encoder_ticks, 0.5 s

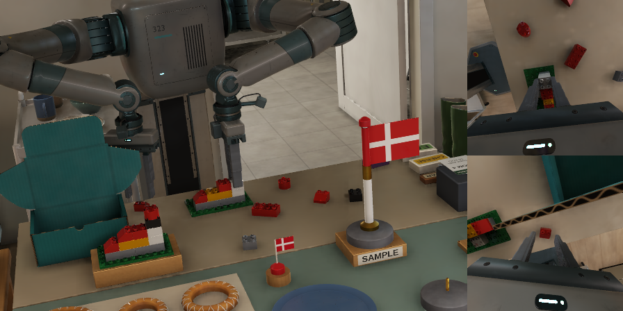R joints 105 50 -124 134 -99 68 -62, 436 -249 47, 0 -1 -100, -56 -83 1, 50. L joints 93 13 -103 101 -90 77 -9, 543 -25 64, 1 0 -100, 99 -13 1, 30. Torso joints 670. Base. Camera 2251 -619 832, -88 31 -36, 37 92 -10
3239,2611,637,3570,917,2817,1338,50,3107,2194,871,3201,1024,2921,1945,30,670,0,0,2048

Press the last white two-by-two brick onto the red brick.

3240,2612,637,3572,917,2818,1340,50,3107,2192,871,3202,1023,2922,1948,50,670,0,0,2048
